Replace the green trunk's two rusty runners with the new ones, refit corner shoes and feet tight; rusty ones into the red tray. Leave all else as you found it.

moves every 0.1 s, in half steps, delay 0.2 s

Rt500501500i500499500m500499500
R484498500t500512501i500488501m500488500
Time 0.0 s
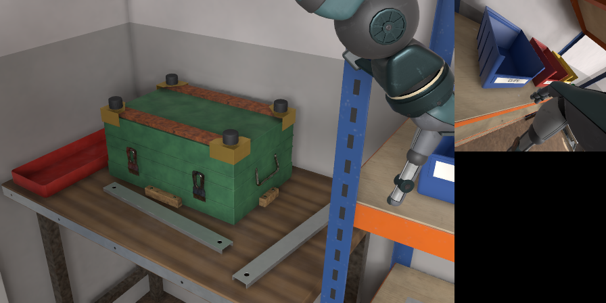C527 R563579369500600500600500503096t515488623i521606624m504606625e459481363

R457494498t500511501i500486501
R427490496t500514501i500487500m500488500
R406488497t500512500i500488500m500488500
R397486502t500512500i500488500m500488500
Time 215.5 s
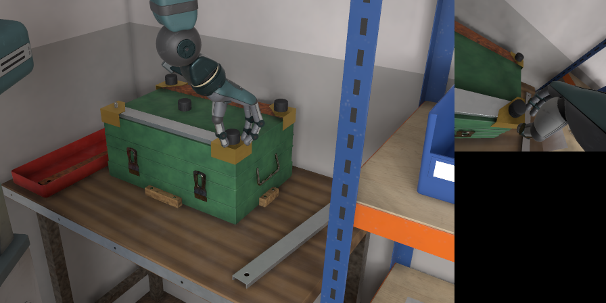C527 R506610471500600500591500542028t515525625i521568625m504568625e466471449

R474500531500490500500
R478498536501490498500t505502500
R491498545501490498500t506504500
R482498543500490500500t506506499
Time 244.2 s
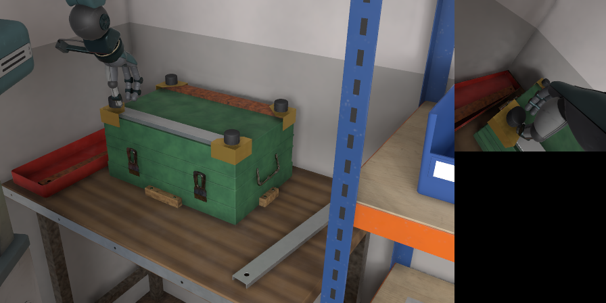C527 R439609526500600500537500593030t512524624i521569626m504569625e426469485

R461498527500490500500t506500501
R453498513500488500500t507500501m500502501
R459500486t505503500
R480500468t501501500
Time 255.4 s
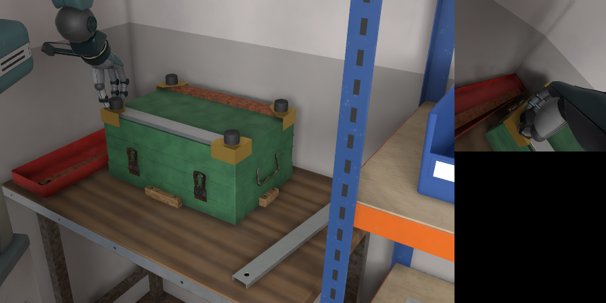C527 R435609522500600500536500593032t516526624i522575627m504570626e426469485

R515500528m500501500
R495500537500494500500i500499500
R474500522500490500500i500501501
R461500503500490500500t500493500i500508500m500507500
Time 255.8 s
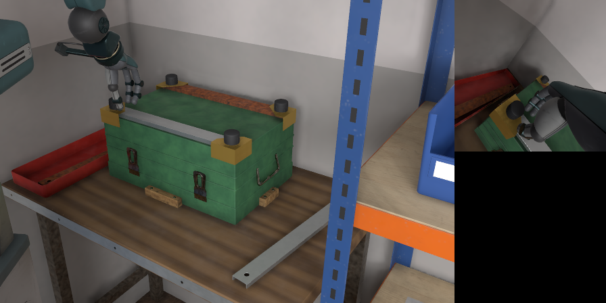C527 R441610524500600500539500592027t515525624i521567625m504568625e428470485

R460500511500490500500t503492500i500508500m500507500
R461500525500490500500t505493500
R457500516500490500500t502497500
R454500495500488500500t501500500
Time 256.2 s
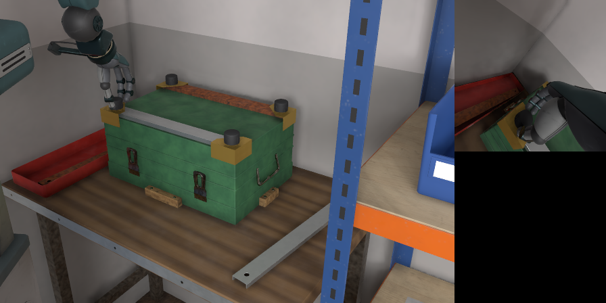C527 R434609527500600500532500595042t514517624i521574625m504574625e423470486

R473498488499484492500t500502500
R498500490497478485500
R514502493498476480500
R516502493498476480500
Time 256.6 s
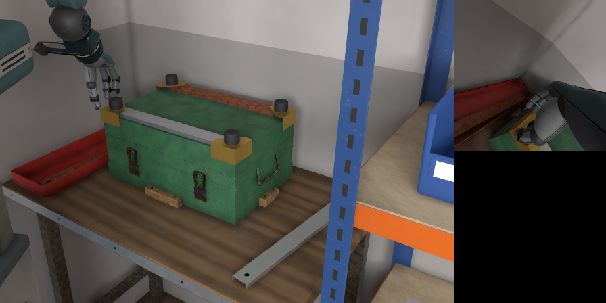C527 R427609527504600500522499598044t516517624i521576625m504575625e420469487

R516500490498476477500
R516500490498476477500
R515502492497478479500
R514502493499482483500
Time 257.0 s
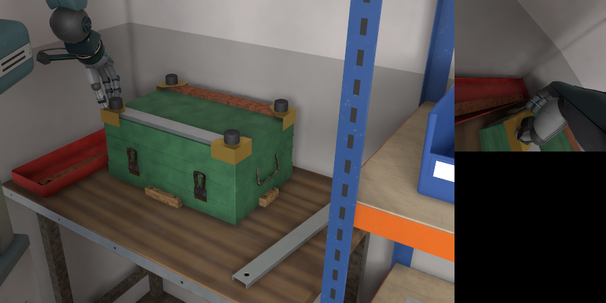C527 R431610525520598501505499600043t516518624i521576625m504575625e421470487

R508500496498490490500
hold
R502500501
hold
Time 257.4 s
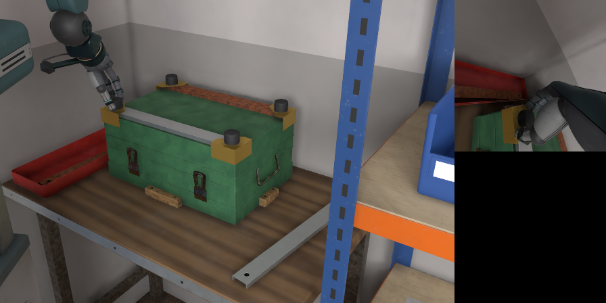C527 R434610524529596502494500600043t516518624i521576625m504575625e422470487

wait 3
Rt500505500i500495500m500496500
hold
Ri500495500m500496500
Rt499504500i500495500m500496500
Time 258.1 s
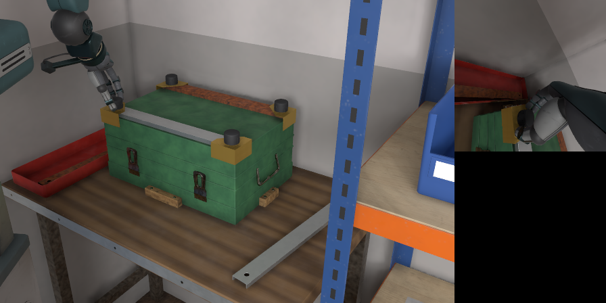C527 R434610524529596502494500600036t516521624i521572625m504572625e422470487

Ri500495500m500496500
Rt500504500i500495500m500496500
Rt500504500i500500499m500496500
R501500498t500504500i500501499m500499500
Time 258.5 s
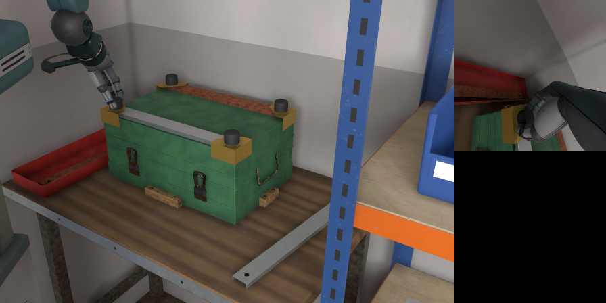C527 R434610524529596502494500600028t515525624i521567626m504568625e422470487

Rt500503499i500495499
Rt501512497i500488498m500496499
Rt501516495i499485497m500493498
R503500500502510507500t501517495i499486496
R503498500506520515500t501519494i499485495m500494497
R506498500506526518500t502522493i499484495m501493497
